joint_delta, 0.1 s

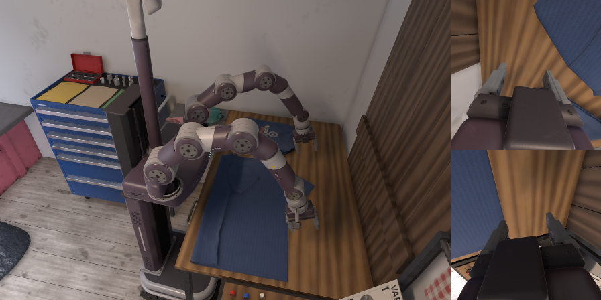R joints -8 42 23 79 5 16 -97, 585 -111 945, 34 7 -94, 92 17 35, 81. L joints 21 50 13 77 10 21 -110, 582 377 945, 33 6 -94, -93 -17 -34, 79. Torso joints 777. Base. Camera 424 -836 1865, -17 75 -64, 97 24 3

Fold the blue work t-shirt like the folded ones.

R511493505507522500469497 L492504497495493511510497 B500500500
